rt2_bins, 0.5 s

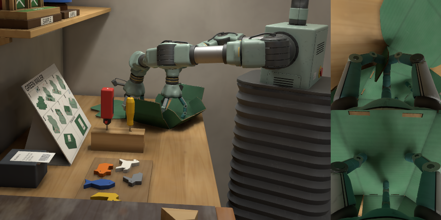R 556 -63 877, -1 1 -100, -86 51 1, 95, tips 0 -56 146, 48 28 146, -48 28 147. L 692 73 911, 28 -12 -95, 81 -50 30, 2, tips 0 10 131, 9 -5 132, -6 -1 129. Base. Camera -312 1636 1438, 45 -85 -27, -88 -48 5

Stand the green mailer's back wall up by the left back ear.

0 128 128 128 128 128 128 77 128 127 128 128 129 129 129 127 128 95 128 140 139 108 124 238 128 127 127 127 129 126 129 129 127 128 128 128
